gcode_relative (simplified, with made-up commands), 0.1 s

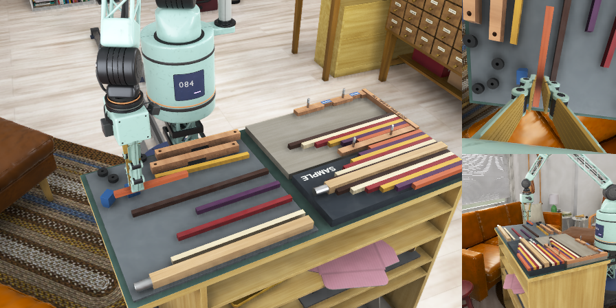R 743 -339 89, 1 -2 -100, 100 8 1, 14. Camera 1735 -456 927, -74 29 -61, 37 93 0

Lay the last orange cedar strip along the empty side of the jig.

G91 G1 X-6.2 Y22.7 Z0.7 A0.0 B0.0 C0.0 S8.0
